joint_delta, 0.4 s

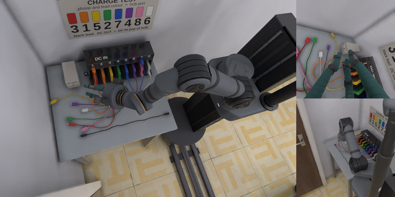R joints -48 58 51 108 61 -46 82, 690 -123 153, 57 -59 -57, 41 -40 82, 28. Torso joints 788. Base. Camera 678 267 960, -27 -32 -91, -94 30 17

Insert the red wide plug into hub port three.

R551441600377306563537500
